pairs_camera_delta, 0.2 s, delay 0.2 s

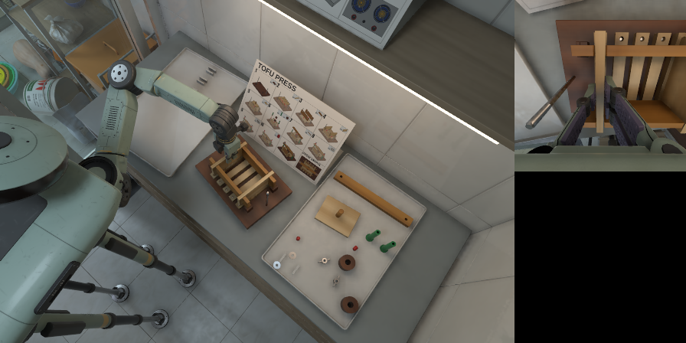R -102 -59 1226, -1 39 92, 64 71 -29, 11. Base. Camera 1212, 1 -39 -92

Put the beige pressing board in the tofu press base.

position x=+0 y=+0 z=-1 grip=+11
